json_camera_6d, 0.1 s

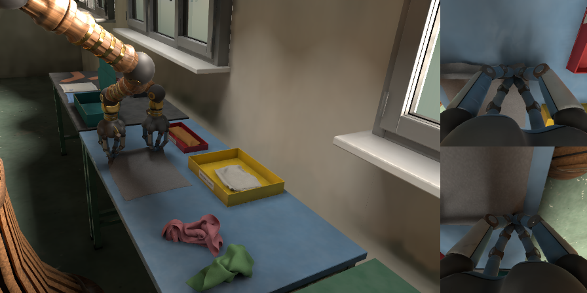R -503 31 1713, -11 87 48, -96 -22 19, 8, tips 0 -13 181, 9 -1 179, 0 15 179, -11 3 180. L -320 4 1810, -10 87 48, 29 -43 85, 8, tips 0 15 176, 14 1 177, -1 -13 176, -12 -1 175. Base. Camera 808, 6 -91 -40
{"right": {"position": [-0.503, 0.031, 1.713], "rotation": [-0.269, 0.440, -0.857, -0.957, -0.222, 0.186], "gripper": 0.008, "thumb": [0.000, -0.013, 0.181], "index": [0.009, -0.001, 0.179], "middle": [0.000, 0.015, 0.179], "ring": [-0.011, 0.003, 0.180]}, "left": {"position": [-0.320, 0.004, 1.810], "rotation": [-0.951, -0.228, 0.208, 0.290, -0.435, 0.852], "gripper": 0.008, "thumb": [0.000, 0.015, 0.176], "index": [0.014, 0.001, 0.177], "middle": [-0.001, -0.013, 0.176], "ring": [-0.012, -0.001, 0.175]}, "base": [0.000, 0.000, 0.000]}

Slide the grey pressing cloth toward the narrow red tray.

{"right": {"position": [-0.512, 0.024, 1.729], "rotation": [-0.270, 0.443, -0.855, -0.957, -0.223, 0.186], "gripper": 0.000, "thumb": [0.000, -0.001, 0.174], "index": [-0.002, 0.000, 0.172], "middle": [0.000, 0.002, 0.172], "ring": [0.003, 0.000, 0.172]}, "left": {"position": [-0.329, -0.004, 1.826], "rotation": [-0.951, -0.230, 0.207, 0.291, -0.435, 0.852], "gripper": 0.000, "thumb": [0.000, 0.012, 0.175], "index": [0.007, 0.000, 0.173], "middle": [0.000, -0.007, 0.173], "ring": [-0.007, 0.000, 0.173]}, "base": [0.000, 0.000, 0.000]}
